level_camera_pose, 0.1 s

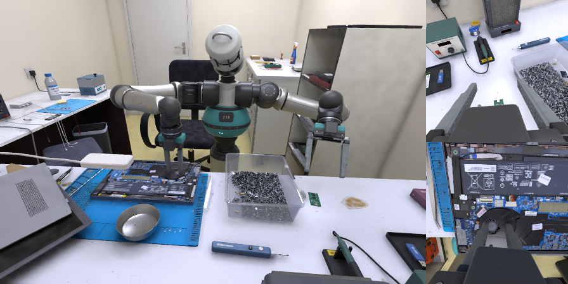R -132 439 633, -1 100 1, -99 -1 15, 32. L 318 345 499, -25 66 -71, -94 0 33, 79. Camera 472, 0 46 89, 100 -1 0
R467610408499600501401499515032 L580586375475566429406500533079

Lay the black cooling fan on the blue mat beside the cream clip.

R467610408499600501401499514029
